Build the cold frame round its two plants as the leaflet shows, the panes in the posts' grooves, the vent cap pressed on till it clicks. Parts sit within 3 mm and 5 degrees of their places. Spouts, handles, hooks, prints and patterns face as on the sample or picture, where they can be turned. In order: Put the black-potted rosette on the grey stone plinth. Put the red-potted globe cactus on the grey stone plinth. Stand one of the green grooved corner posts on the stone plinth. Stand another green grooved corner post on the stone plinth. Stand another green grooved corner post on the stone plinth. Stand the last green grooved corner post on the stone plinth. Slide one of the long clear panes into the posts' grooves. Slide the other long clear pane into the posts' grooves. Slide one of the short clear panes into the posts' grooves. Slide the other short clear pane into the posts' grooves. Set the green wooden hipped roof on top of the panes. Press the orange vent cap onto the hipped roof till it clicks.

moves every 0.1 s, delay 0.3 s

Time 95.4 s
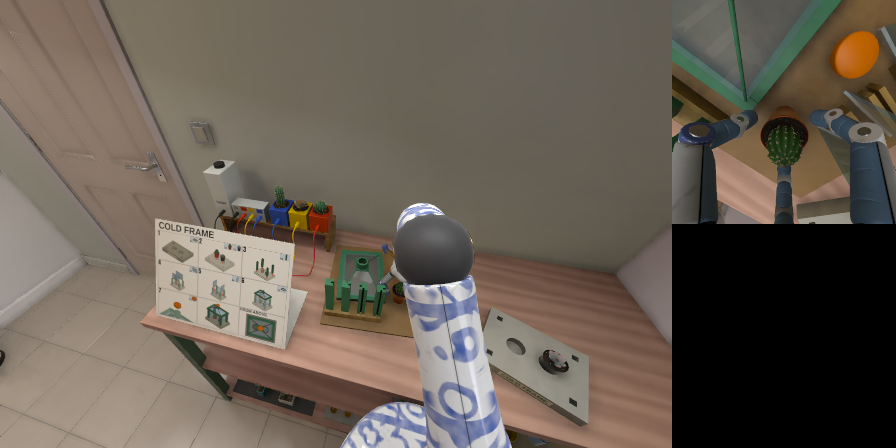C540 R554664369499600501600501509067t500458646i536521647m464521647e533555306

Rt500503500i498499500m503498500
Rt500505500i496498500m505497500
hold
Rt500505500i496498500m505497500
Rt500505500i496497500m505497500
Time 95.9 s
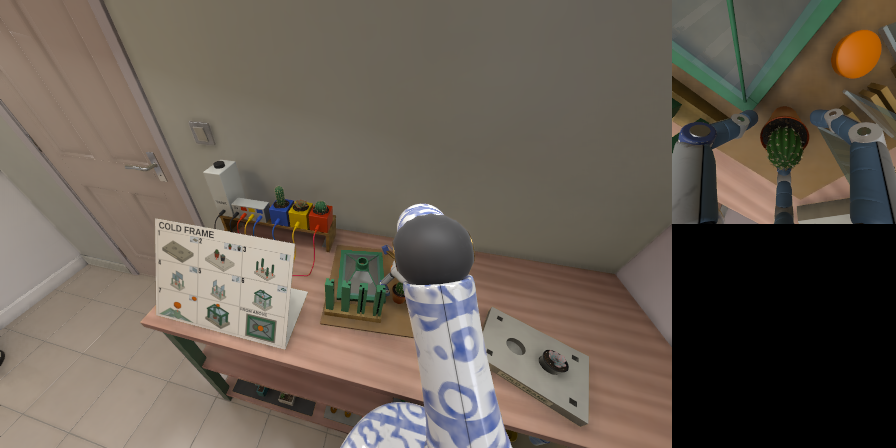C540 R554664369499600501600501509066t500459646i536521647m465520647e533555306

Rt500505500i496497500m505497500
Rt500505500i496497500m505497500
Rt500505500i496498500m505497500
R500500500t500501500i498500500m502499499
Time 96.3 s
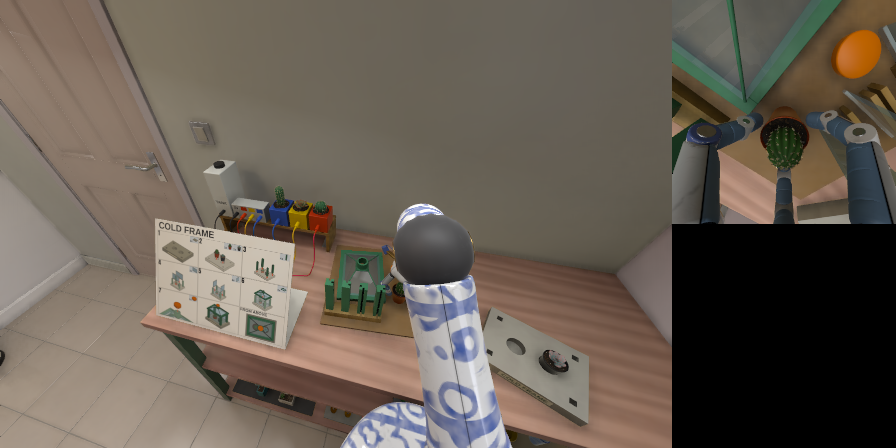C540 R554664369499600501600501509053t500466646i531518647m471517647e533555306

Rt500504499i494497498m506496498
Rt500507498i490494497m510494496
Rt500509497i488493496m512493495
R500498500
R500490500m511494496
R500480500
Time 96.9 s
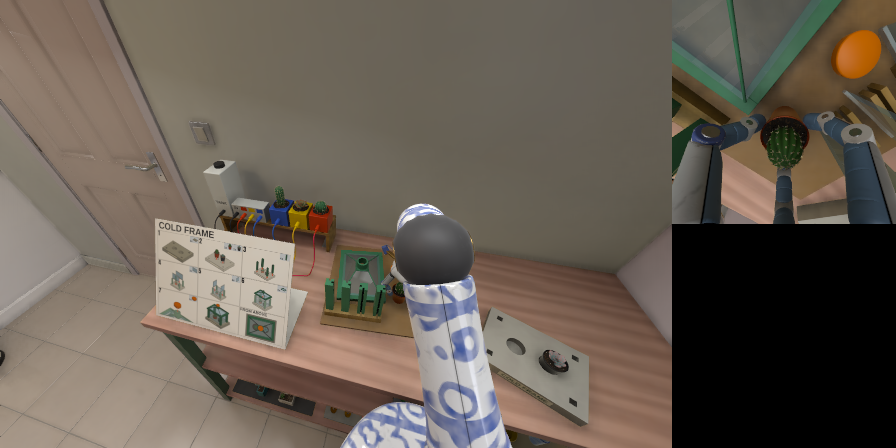C540 R554664369499600501600501509047t500469647i529516646m474515647e533555306

R500469498500502500500
R499464495500504500500
R499466491500504500500
R499473488500504500500
